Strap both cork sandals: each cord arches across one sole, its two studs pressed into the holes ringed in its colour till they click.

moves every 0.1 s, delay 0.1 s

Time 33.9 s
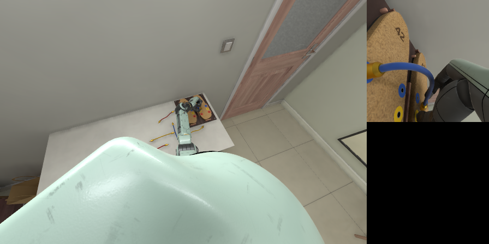C560 R534714409565576505514482597016t519532648i521581650m508553589r486549580e503654293 E543560

Rt500504500i500496500
Rt500503500i500496500
Rt500503500i500496500
Rt500503500i500496500
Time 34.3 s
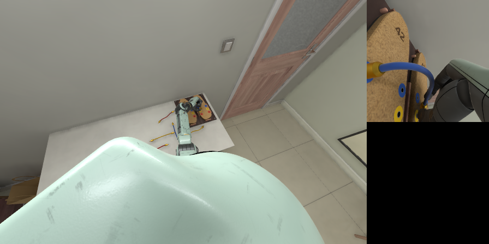C560 R534714409565576505514482597009t519536648i521576650m508553589r486549580e503654293 E543560

Rt500503500i500496500
Rt500503500i501496500
Rt500503500i501496500
Ri500497499
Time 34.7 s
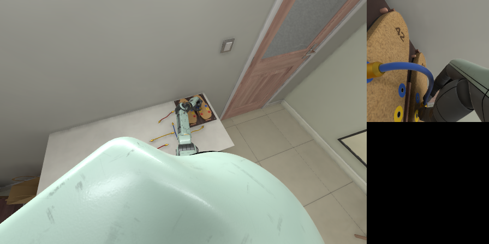C560 R534714409565576505514482597003t519540648i521571650m508553589r486549580e503654293 E543560

Rt501511497i501489496m500500497r500500497
Rt502520493i503481492m500500496r500500496
Rt503523491i504479491
Rt503523492i504479492m500500496r500500497
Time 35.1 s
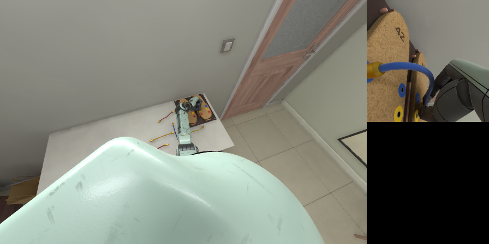C560 R534714409565576505514482597001t519541648i522569649m508553587r486549577e503654293 E543560

R499497500m500500496r500500497
R498494500m500500496r500500497
R497491500i503477491m500500496r500501497
R496490500t502513495i501487494m500500496r500501497
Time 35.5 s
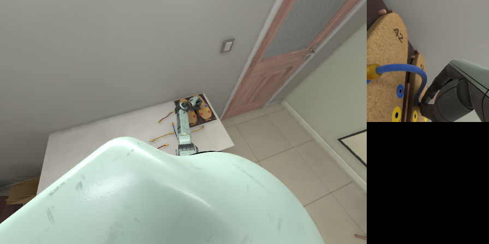C560 R533713409565576505514482597000t519549646i524562648m508553582r486549573e503654293 E543560

R497493500t502514495i500486494m500500497r500501497
Rt502515494i499485493m500501497r500501497
Rt503517494i502484493
Rt502495502i499506502m500499512r500498510
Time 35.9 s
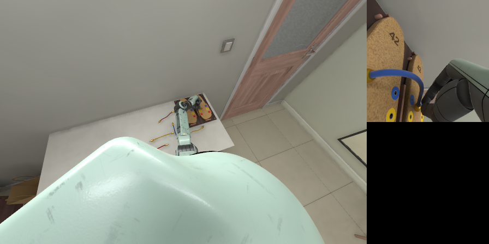C560 R532710409565576505514482597000t518549646i523561648m508553578r486550569e503654292 E543560

Rt502499502i500503502r500498511
Rt502500502i500501502
Rt501503501
Rt500504500i500497500
